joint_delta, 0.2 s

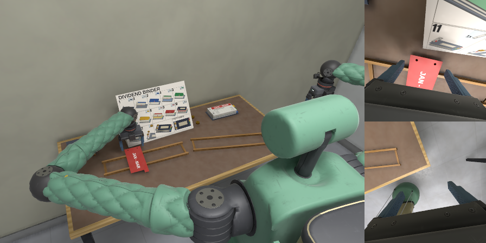R joints 3 109 1 123 108 -83 31, 550 -527 288, 0 0 -100, 0 -100 0, 110. L joints 78 62 -87 103 83 -85 46, 758 403 48, 0 0 -100, 9 -100 0, 102. Torso joints 579. Base. Camera -267 434 996, 75 -23 -61, -28 -96 2

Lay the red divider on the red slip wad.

L499499500499499501500500 B500500500
